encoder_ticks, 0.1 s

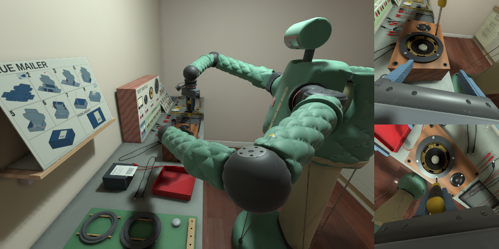R joints 108 40 -101 122 -79 84 -153, 619 -81 1104, 0 0 -100, 80 -60 0, 29. L joints 90 57 -106 116 -40 42 -75, 639 103 984, -18 -83 -53, -98 21 0, 110. Torso joints 690. Base. Camera 495 952 1443, 13 -91 -40, -99 -14 1
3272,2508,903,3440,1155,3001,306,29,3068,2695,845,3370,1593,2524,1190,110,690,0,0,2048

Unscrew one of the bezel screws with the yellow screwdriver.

3275,2507,908,3438,1162,3006,304,19,3069,2695,845,3371,1593,2524,1190,110,690,0,0,2048
